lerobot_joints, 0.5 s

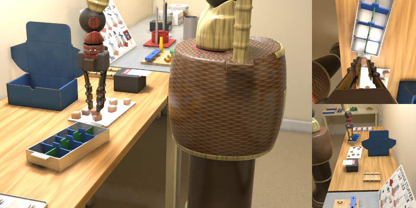R joints -19 12 47 104 -2 16 -63, 432 132 112, 0 -1 -100, 99 -12 1, 21. Torso joints 409. Camera 51 1584 673, 11 -93 -35, -99 -13 1
{"j1.pos": -18.5, "j2.pos": 12.4, "j3.pos": 47.1, "j4.pos": 104.2, "j5.pos": -2.3, "j6.pos": 16.1, "j7.pos": -62.6, "grip.pos": 16, "t1.pos": 409.3}

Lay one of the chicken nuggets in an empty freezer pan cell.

{"j1.pos": -26.2, "j2.pos": 14.9, "j3.pos": 47.5, "j4.pos": 101.8, "j5.pos": -1.0, "j6.pos": 15.5, "j7.pos": -41.0, "grip.pos": 15, "t1.pos": 409.3}
